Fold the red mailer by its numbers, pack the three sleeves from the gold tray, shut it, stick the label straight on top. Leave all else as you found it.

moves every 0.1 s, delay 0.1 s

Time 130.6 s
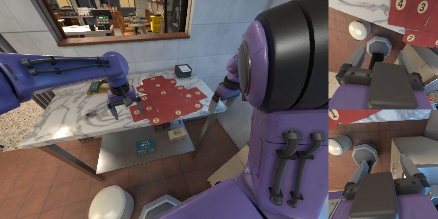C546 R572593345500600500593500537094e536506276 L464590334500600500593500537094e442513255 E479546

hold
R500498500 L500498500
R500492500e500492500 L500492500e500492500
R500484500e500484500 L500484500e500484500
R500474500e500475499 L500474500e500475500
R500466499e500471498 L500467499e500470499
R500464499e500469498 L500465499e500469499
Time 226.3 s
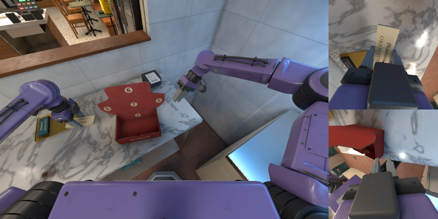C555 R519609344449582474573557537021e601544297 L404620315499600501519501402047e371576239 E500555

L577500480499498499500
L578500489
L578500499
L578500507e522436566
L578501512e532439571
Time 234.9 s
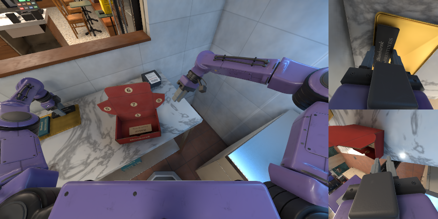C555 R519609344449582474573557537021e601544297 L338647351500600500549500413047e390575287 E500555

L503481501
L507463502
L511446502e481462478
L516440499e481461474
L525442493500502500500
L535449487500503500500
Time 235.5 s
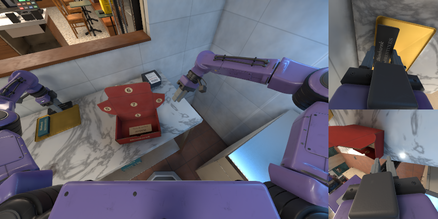C555 R519609344449582474573557537021e601544297 L342630351500600500549500413047e384562280 E500555

L548463478500505500500
L558477470500506500500
L565488465500508499500
L569495462500508499500
L570498461499508499500
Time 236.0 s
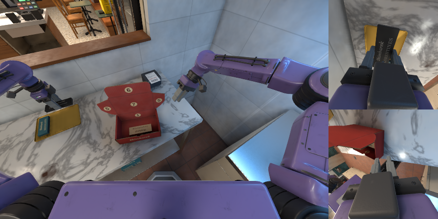C555 R519608344449582474573557537021e601543297 L362620341499600500543501409047e374557258 E500555

L570500461499508499500
L570500461499508499500
L570500461499508499500
L570499460499508499500
L570499460499508500500
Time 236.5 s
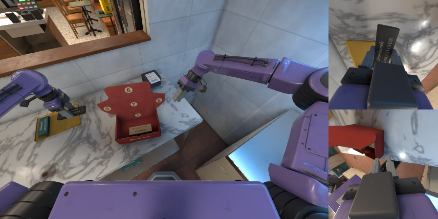C555 R519608344449582474573557537021e601543297 L388620327499600500533500406047e371569245 E500555

L569499460499508500500
L569500461499508500500
L570500464499508499500
L572500469499507499500
L575500480499505499500
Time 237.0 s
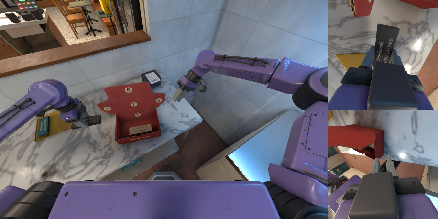C555 R519608344449582474573557537021e601543297 L411620315499600501524501403047e371573242 E500555

L577500491499503499500e509444545
L577501502e518435559
L578501509
L579502513
L580502515
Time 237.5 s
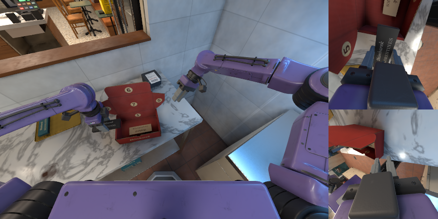C555 R519609344449582474573557537021e601543297 L438620313498600500521501402047e377550262 E500555

L579505515e555460569
L576510514e557473563
L561525510e548491553
L542540506e536506542
L523552503e523518532
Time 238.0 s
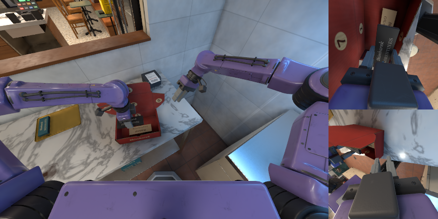C555 R519609344449582474573557537021e600543297 L465623319498600500521500402047e396540285 E500555

L511556501e514522525
L504550500e510522519
L502539500e506519514
L501525499e503513508
hold
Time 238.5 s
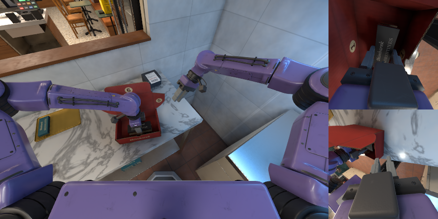C555 R519609344449582474573557537021e601543297 L469642319499600500521500402047e400547292 E500555

hold
L500502500
hold
hold
L500477500500500500516
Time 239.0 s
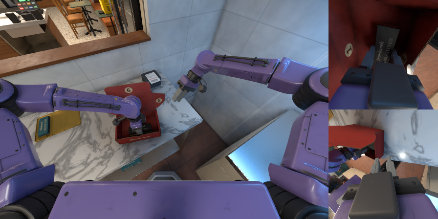C555 R519609344449582474573557537021e601544297 L469643319500600500521500402047e401548293 E500555

L499454500
L492436498e484473473
L482434495e476477465
L463450490e463492456
L445468487e453508447
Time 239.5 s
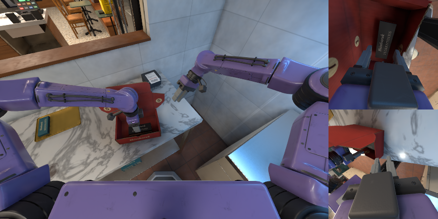C555 R519609344449582474573557537021e600544297 L466626319500600500521500402063e394540284 E500555

L431486484e445526438
L424495483e446540432
L422499482e451551427
L423500482e460563426
L427501485499498501500
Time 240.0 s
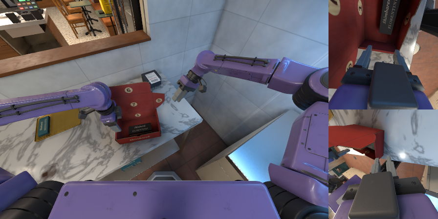C555 R519609344449582474573557537021e601544297 L441621314500600501521500402063e375554258 E500555

L431502489499494501500
L438503495499487501500
L444503500499480501500
L449503504499475501500
L451502506499473501500
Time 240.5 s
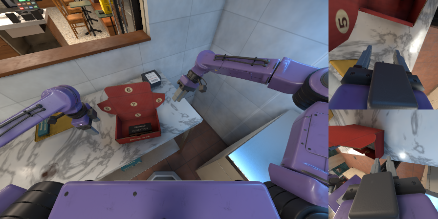C555 R519608344449582474573557537021e601543297 L415621311501600500537500407063e371575240 E500555

L452502507499472501500
L452502508500472501500
L453502508500472501500
L453502509500472501500
L453502509500472501500
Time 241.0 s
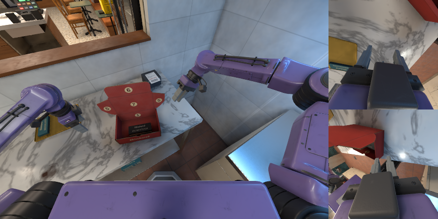C555 R519608344449582474573557537021e601543297 L397621314500600500567500426063e371581235 E500555

L453501509500472501500
L454501509500472500500
L454501509500472500500
L454501509500472500500
L454502509500473501500
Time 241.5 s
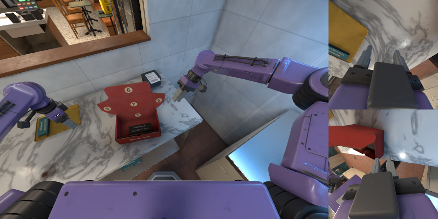C555 R519608344449582474573557537021e601543297 L380622317501600500589499455063e371580235 E500555

L454501509500473501500
L454501509500473501500
L454501509500472500500
L454501509500472500500
L453501509500472501500
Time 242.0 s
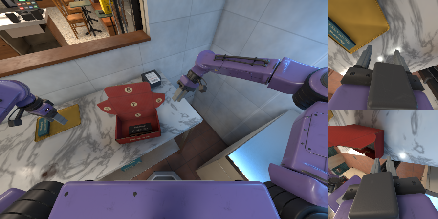C555 R519608344449582474573557537021e601543297 L363623321501600499599499489063e371577238 E500555

L453501509500472501500
L454501509501473501500
L454501509501472501500
L454502508501473501500
L454504508500473501500
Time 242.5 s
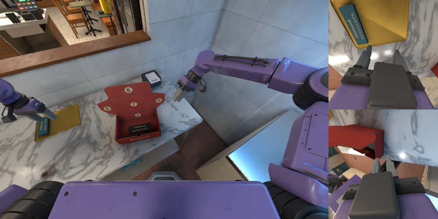C555 R519608344449582474573557537021e601543297 L345623324501600500597500525063e371570244 E500555

L454509506500475500500
L454516504500479500500
L453526500500485501500
L454534498501492501500
L465529497
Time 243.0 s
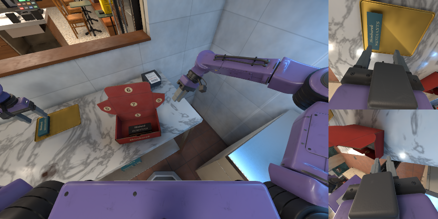C555 R519608344449582474573557537021e601543297 L330628325501600499588499548063e373563256 E500555

L478519498
hold
hold
hold
hold
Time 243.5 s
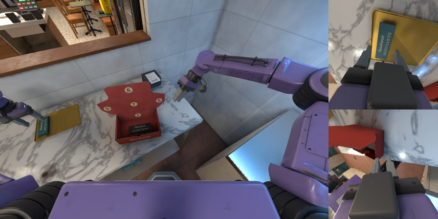C555 R519608344449582474573557537021e601543297 L323634324500600500587500549063e374563260 E500555

L502515500
L503528500
L503537500
L502536500
L501526500
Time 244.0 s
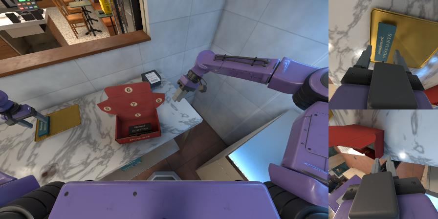C555 R519608344449582474573557537021e601543297 L323642325500600500587500549063e375565262 E500555

hold
hold
hold
hold
L500500500500500500497
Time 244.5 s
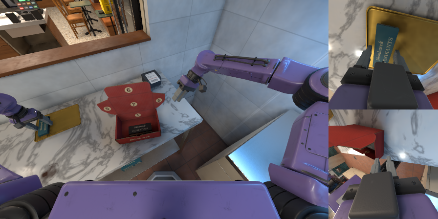C555 R519608344449582474573557537021e601543297 L323647325500600500587500549063e375566263 E500555

hold
L500500500500500500497
hold
L500499500500500500497
hold
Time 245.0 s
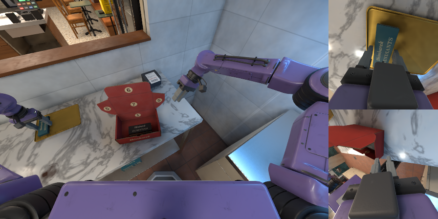C555 R519608344449582474573557537021e601543297 L323647325500600500587500549054e375566263 E500555

L500499500500500500497
hold
L500500500500500500497
hold
L500500499500500500497
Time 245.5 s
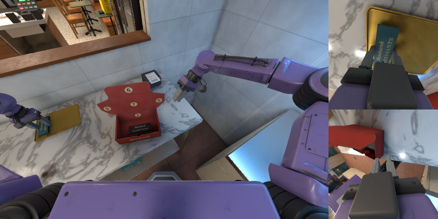C555 R519608344449582474573557537021e601543297 L323647325500600500587500549048e375566264 E500555

hold
hold
hold
L501497500
L504481501
L508463502
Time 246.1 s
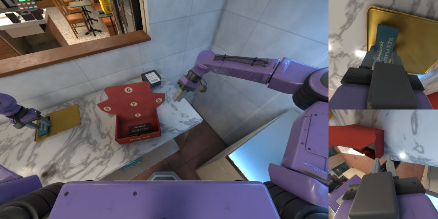C555 R519608344449582474573557537021e601543297 L323647324500600500587500549047e375566263 E500555

L512447502
L516440501
L522444499500504500500
L528453498500509500500
L533467496499516500500
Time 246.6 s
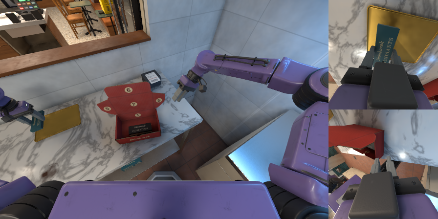C555 R519608344449582474573557537021e600543297 L330626325500600500588500547047e372563253 E500555

L537478495499521500500
L541487493499525500500
L544492492500527500500
L546496491500528500500
L547498491500528500500
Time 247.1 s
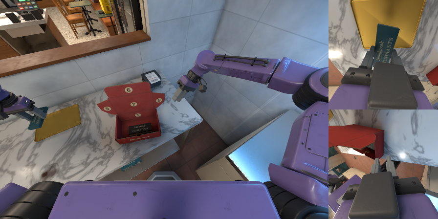C555 R519608344449582474573557537021e601543297 L343621323500600500598500522047e371571243 E500555

L548499491500528500500e501521481
L548500491500528500500
L549500490499529499500
L548500490499529499500
L549500490499529499500
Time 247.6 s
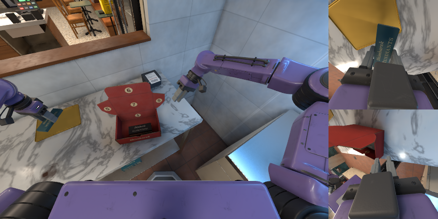C555 R519609344449582474573557537021e601544297 L360621320499600500599501486047e371579237 E500555

L548500490500528500500
L548500490500528500500
L548500490500528500500
L548499490499528499500
L548499490499528499500
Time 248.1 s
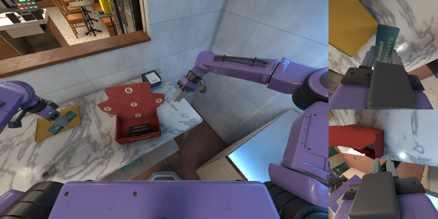C555 R519609344449582474573557537021e601544297 L378621316499600500588501452047e372582234 E500555

L548499491499528499500
L548499491500528499500
L548500491500528500500
L548500490500528500500
L548500490500528500500
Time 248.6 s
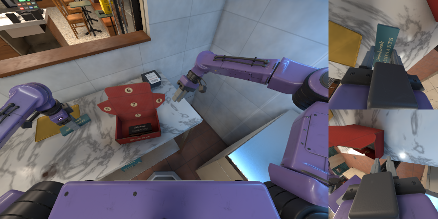C555 R519609344449582474573557537021e601544297 L396621313500600500565500424047e371581235 E500555

L548499491500528499500
L547499492500528499500
L548499493500527499500
L553499496500523500500
L559499500500518500500
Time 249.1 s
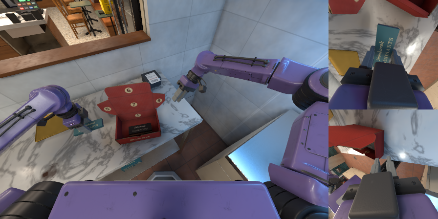C555 R519609344449582474573557537021e601544297 L414621310500600500533500406047e371575240 E500555

L566499505
L572499510
L576500514
L579500516500501499500
L580500517
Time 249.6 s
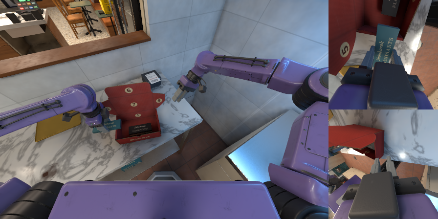C555 R519609344449582474573557537021e601544297 L439621313499600500521500402047e378548263 E500555

L580502516
L572513514e557475560
L561526512
L541540508
L523548505
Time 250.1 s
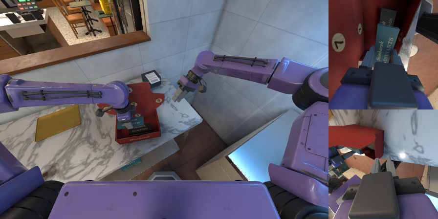C555 R519609344449582474573557537021e600544297 L465625318498600499520500402047e398537285 E500555

L510546502e513520523
L503538501
L501524501
L500513501
hold
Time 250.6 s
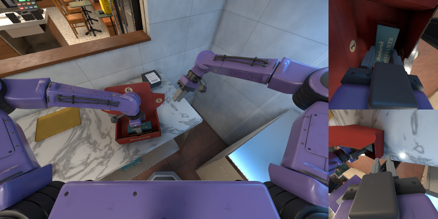C555 R519609344449582474573557537021e601544297 L469639319499600500520500402047e402543292 E500555

hold
hold
hold
L500500500500500500516
hold
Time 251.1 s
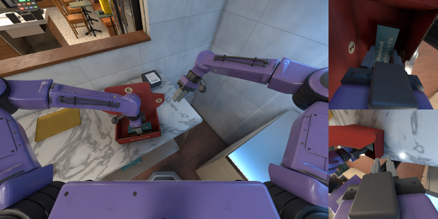C555 R519609344449582474573557537021e601544297 L469640319500600500521500402055e402543292 E500555

hold
L500500500
L500497500
L500481500
L499462500
L497446499e488478477
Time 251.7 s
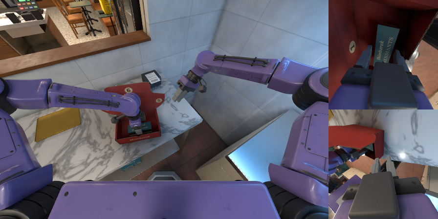C555 R519609344449582474573557537021e601544297 L469634319500600500521500402063e401541290 E500555

L493440497500499500500e484480473
L487450494499492498500e477486469
L480463493499484495500
L473477491498478494500
L468486490498475493500
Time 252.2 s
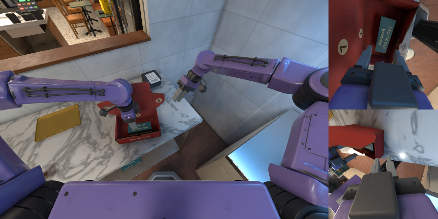C555 R519609344449582474573557537021e600544297 L463618317504600500535498406063e393536279 E500555

L465490489498473493500
L463492488499473492500
L463493488499473492500
L463493489499473492500
L463493490498473492500e468550451
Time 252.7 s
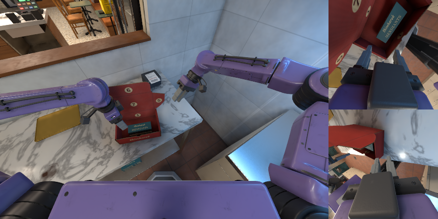C555 R519609344449582474573557537021e601544297 L450615314514599502562493422063e379545261 E500555

L464493493497473492500e473559455
L464494497495474491500e479564460
L463495500492476489500
L461495505490477488500
L460495509489478486500
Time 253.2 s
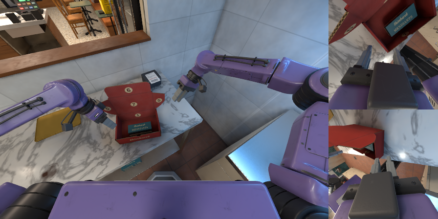C555 R519609344449582474573557537021e601543297 L437612312526596502582479447063e371567246 E500555

L460494512488479486500
L461494514488480485500
L461494514488480485500
L461494514488480485500
L461494515488479485500
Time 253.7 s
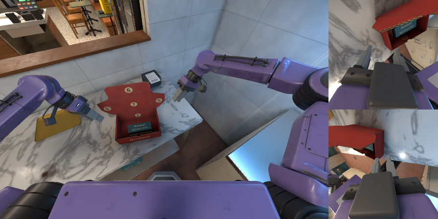C555 R519609344449582474573557537021e601543297 L422610317545589497586456475063e371575241 E500555

L463494514488480485500
L473496511491485489500
L484498506
L493499503
hold
